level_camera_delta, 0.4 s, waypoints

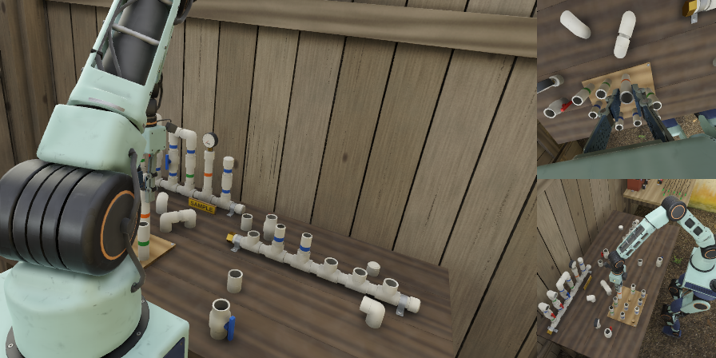R -280 412 831, 1 100 -2, 90 -1 -43, 26. Base. Camera 564, 5 37 93, 99 -12 0

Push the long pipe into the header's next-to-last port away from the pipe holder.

R521427496500500500488
